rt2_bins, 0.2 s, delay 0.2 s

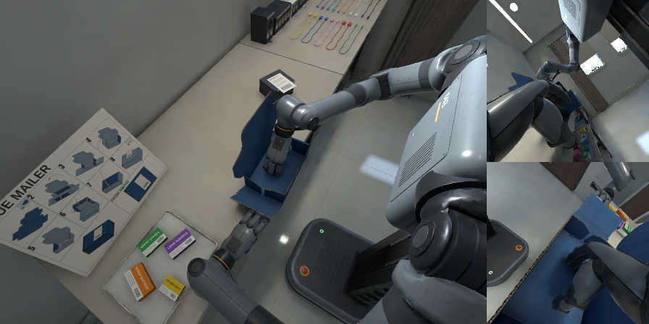R 420 -45 834, -1 -24 -97, -1 97 -24, 73, tips 17 2 124, 28 91 125, 6 92 125, -17 91 121. L 371 210 823, -11 -71 -69, 6 69 -72, 63, tips 17 -7 124, 27 -86 125, 6 -86 124, -16 -86 121. Base. Camera 270 418 1565, 31 -45 -84, -85 -52 -4

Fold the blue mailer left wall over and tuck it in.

0 128 128 123 128 128 128 62 128 128 128 128 128 128 128 128 128 128 128 128 128 128 128 128 128 128 88 128 128 128 128 128 128 128 128 128 128 128 128 128 128 128
